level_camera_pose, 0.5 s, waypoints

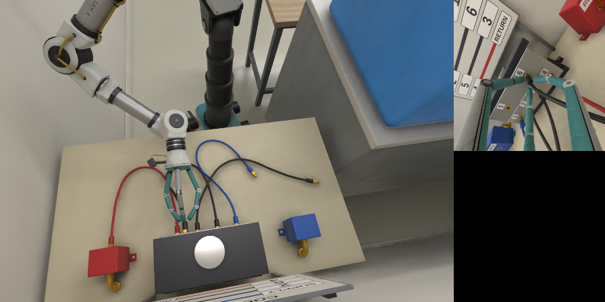R -95 736 104, 15 24 -96, -4 97 24, 23, tips 0 -18 200, 15 9 199, -15 9 199. Base. Camera 1716, 4 91 40, 100 -5 0
R476684276515524404496597524023t500500500i500500500m500500500 B500500500

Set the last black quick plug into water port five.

R483676282521547414487588545027t500498500i502501500m498501500
